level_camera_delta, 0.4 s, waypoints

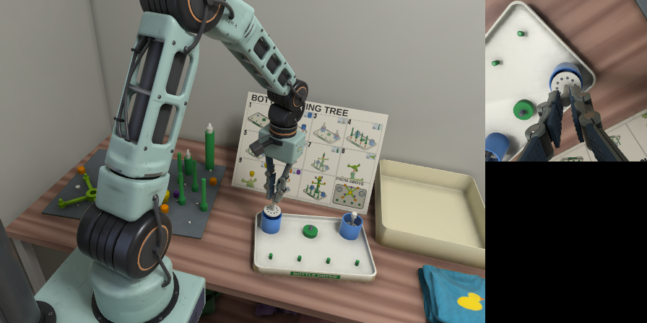R 115 610 746, 0 100 -1, -84 1 55, 12. Base. Camera 747, 3 57 82, 100 -5 0

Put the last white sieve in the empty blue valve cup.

R499530499500498500488 B500500500
